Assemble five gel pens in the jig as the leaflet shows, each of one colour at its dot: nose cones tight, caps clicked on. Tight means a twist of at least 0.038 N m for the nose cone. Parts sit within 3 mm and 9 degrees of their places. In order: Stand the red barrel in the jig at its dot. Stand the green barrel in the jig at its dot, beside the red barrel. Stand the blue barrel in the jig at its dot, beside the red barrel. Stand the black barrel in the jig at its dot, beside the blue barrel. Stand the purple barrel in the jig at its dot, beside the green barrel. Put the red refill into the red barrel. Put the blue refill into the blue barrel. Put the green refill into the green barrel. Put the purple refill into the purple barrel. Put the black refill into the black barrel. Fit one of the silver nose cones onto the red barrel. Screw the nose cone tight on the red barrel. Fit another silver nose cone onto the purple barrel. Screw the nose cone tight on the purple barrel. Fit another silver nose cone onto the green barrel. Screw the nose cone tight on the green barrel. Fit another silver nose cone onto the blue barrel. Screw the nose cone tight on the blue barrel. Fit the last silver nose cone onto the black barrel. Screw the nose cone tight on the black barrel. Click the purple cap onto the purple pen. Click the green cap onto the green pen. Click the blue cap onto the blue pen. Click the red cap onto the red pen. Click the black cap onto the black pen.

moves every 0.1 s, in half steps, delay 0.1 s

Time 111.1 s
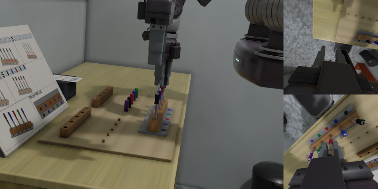C515 R521564515501600501455501410019e554447529 L510533436499600500517501598034e559429449

R504498502500392500500
R502498501500432500500
R502498501
hold
R502498501500500500500
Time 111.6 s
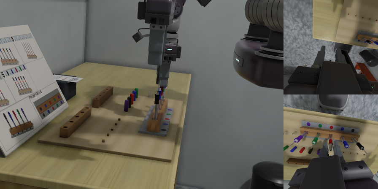C515 R521564515501600500515500401019e554447529 L510533436500600500517501598034e559429449

hold
R504498502500508500481
R504500502500548500500
R502500501500588500500
R502500501500608500500
R502500501500614500500
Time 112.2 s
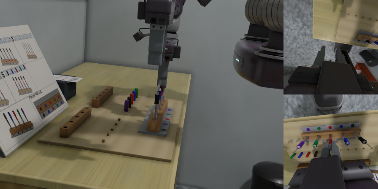C515 R521564515501600500473501404010e554447529 L510533436499600500517501598034e559429449

R504500502500614500500
R504500502502614501500
R502498501502614501500
R502498501500614500500
R501500503500614500500
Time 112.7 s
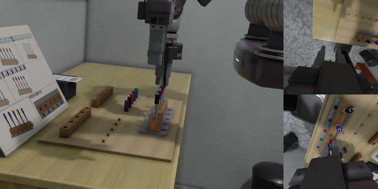C515 R521564515501600501403501475010e554447529 L510533436500600500517501598034e559429449

R503500504500614500500
R504500502500614500500
R504500502500614500500
R502500501500614500500
R502498501500614500500
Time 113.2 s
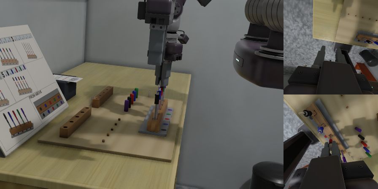C515 R521564515501600500430500571010e554447529 L510533436499600500517501598034e559429449

R504498502500612500500
R504500502500614500500
R504500502500614500500
R502500501500614500500
R502500501500614500500
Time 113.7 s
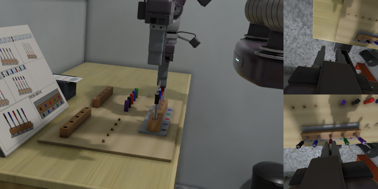C515 R521564515501600501526499597010e554447529 L510533436499600500517501598034e559429449

R504498502500614500500
R504498502500614500500
R502500501499614502500
R502500501499614502500
R504498502500616500500
